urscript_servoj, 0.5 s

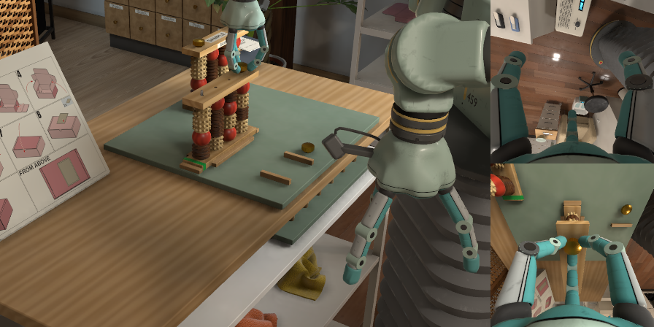R joints 106 81 -101 96 -125 115 49, 405 -528 193, 0 0 -100, -30 95 0, 22, tips 0 -19 146, 16 10 146, -16 9 146. L joints -22 126 28 115 -87 92 -81, 390 357 310, 0 0 -100, 0 -100 0, 142, tips 0 82 147, 71 -41 147, -71 -41 147. Torso joints 427. Base. Camera 731 1064 826, -19 -86 -48, -98 19 3
servoj([1.8441, 1.4123, -1.7633, 1.6804, -2.1830, 2.0075, 0.8622]) # right
rq_move(216) # right
set_thumb([0.000, -0.019, 0.146]) # right
set_index([0.016, 0.010, 0.146]) # right
set_middle([-0.016, 0.009, 0.146]) # right
servoj([-0.3876, 2.2046, 0.4858, 2.0013, -1.5107, 1.6143, -1.4067]) # left
rq_move(0) # left
set_thumb([0.000, 0.082, 0.147]) # left
set_index([0.071, -0.041, 0.147]) # left
set_middle([-0.071, -0.041, 0.147]) # left
set_torso([0.427])
set_base([0.000, 0.000, 0.0000])

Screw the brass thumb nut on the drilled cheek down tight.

servoj([1.7984, 1.4165, -1.7096, 1.6801, -2.1937, 2.0220, 2.0747]) # right
rq_move(243) # right
set_thumb([0.000, -0.008, 0.141]) # right
set_index([0.003, 0.003, 0.139]) # right
set_middle([-0.002, -0.001, 0.138]) # right
servoj([-0.3873, 2.2037, 0.4854, 2.0029, -1.5114, 1.6137, -1.4055]) # left
set_base([0.000, 0.000, -0.0002])
